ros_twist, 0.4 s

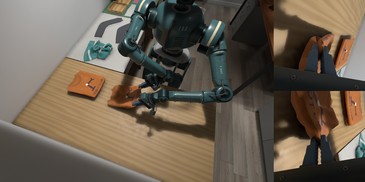R 364 -44 869, 38 -68 -63, 15 -63 77, 7. L 503 -9 866, 38 -67 -64, 15 -63 76, 7. Base. Camera 813 182 1673, -43 -25 -87, -51 86 1

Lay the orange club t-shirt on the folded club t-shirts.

right_twist: {linear: {x: 0.003, y: -0.015, z: 0.075}, angular: {x: 0.03, y: 0.01, z: 0.00}}
right_gripper: {position: 0.006}
left_twist: {linear: {x: 0.005, y: -0.013, z: 0.075}, angular: {x: 0.03, y: 0.00, z: 0.02}}
left_gripper: {position: 0.005}
cmd_vel: {linear: {x: 0.000, y: 0.000}, angular: {z: 0.000}}
